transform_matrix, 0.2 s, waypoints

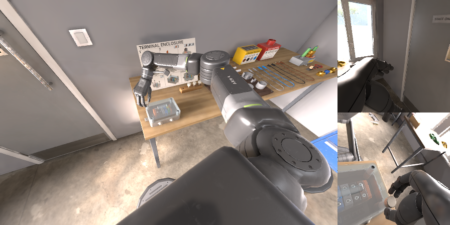R 505 -175 91, 0 0 -100, -48 88 0, 29, tips 15 25 124, 24 69 126, 7 69 125, -10 41 66, -21 39 60. L 295 444 449, 74 -9 -66, -40 -86 -33, 96, tips 15 12 123, 21 -106 124, 4 -106 125, -13 -107 122, -28 -104 102. Base. Head -32 50. Camera 60 -40 554, 53 -34 -78, -54 -84 1
right matrix: -0.878 -0.480 0.000 0.505 -0.480 0.878 0.003 -0.175 -0.001 0.003 -1.000 0.091; gripper: 0.029; thumb: 0.015 0.025 0.124; index: 0.024 0.069 0.126; middle: 0.007 0.069 0.125; ring: -0.010 0.041 0.066; little: -0.021 0.039 0.060
left matrix: 0.539 -0.397 0.743 0.295 -0.508 -0.857 -0.089 0.444 0.672 -0.329 -0.664 0.449; gripper: 0.096; thumb: 0.015 0.012 0.123; index: 0.021 -0.106 0.124; middle: 0.004 -0.106 0.125; ring: -0.013 -0.107 0.122; little: -0.028 -0.104 0.102
base: 0.000 0.000 0.000
head: -0.565 0.881

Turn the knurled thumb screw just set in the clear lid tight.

right matrix: -0.557 -0.830 -0.003 0.504 -0.830 0.557 -0.002 -0.174 0.004 0.001 -1.000 0.091; little: -0.021 0.039 0.059
left matrix: 0.538 -0.397 0.744 0.295 -0.508 -0.857 -0.090 0.444 0.673 -0.329 -0.662 0.448
